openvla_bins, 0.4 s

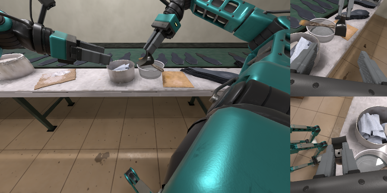R 16 -187 391, -60 76 25, -46 -58 67, 17. L -141 -139 332, 81 2 58, 47 57 -67, 83. Camera 276, 0 -76 -65

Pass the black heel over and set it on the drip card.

191 116 149 129 126 127 0 120 129 123 128 128 128 254
